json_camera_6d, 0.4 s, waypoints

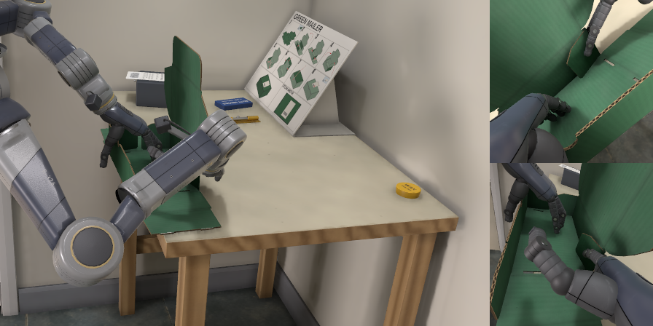R -127 70 1238, -40 82 41, 9 -41 91, 79, tips 106 54 50, 23 140 101, -5 157 97, -18 147 96, -39 123 85. L -258 -1 1378, -11 91 39, -96 1 -29, 96, tips 16 9 123, 21 -106 124, 6 -108 125, -12 -107 122, -28 -103 103. Base. Camera 1389, 9 -91 -40
{"right": {"position": [-0.127, 0.070, 1.238], "rotation": [-0.911, -0.401, -0.093, 0.087, -0.407, 0.909], "gripper": 0.079, "thumb": [0.106, 0.054, 0.050], "index": [0.023, 0.140, 0.101], "middle": [-0.005, 0.157, 0.097], "ring": [-0.018, 0.147, 0.096], "little": [-0.039, 0.123, 0.085]}, "left": {"position": [-0.258, -0.001, 1.378], "rotation": [0.269, 0.409, -0.872, -0.957, 0.007, -0.291], "gripper": 0.096, "thumb": [0.016, 0.009, 0.123], "index": [0.021, -0.106, 0.124], "middle": [0.006, -0.108, 0.125], "ring": [-0.012, -0.107, 0.122], "little": [-0.028, -0.103, 0.103]}, "base": [0.000, 0.000, 0.000]}

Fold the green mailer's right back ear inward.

{"right": {"position": [-0.133, 0.073, 1.242], "rotation": [-0.917, -0.379, -0.126, 0.037, -0.394, 0.918], "gripper": 0.080, "thumb": [0.106, 0.054, 0.050], "index": [0.034, 0.145, 0.094], "middle": [0.006, 0.154, 0.103], "ring": [-0.018, 0.145, 0.098], "little": [-0.039, 0.123, 0.085]}, "left": {"position": [-0.259, 0.008, 1.382], "rotation": [0.269, 0.411, -0.871, -0.950, -0.033, -0.309], "gripper": 0.096, "thumb": [0.016, 0.008, 0.123], "index": [0.021, -0.106, 0.125], "middle": [0.006, -0.115, 0.125], "ring": [-0.012, -0.107, 0.122], "little": [-0.028, -0.104, 0.102]}, "base": [0.000, 0.000, -0.001]}
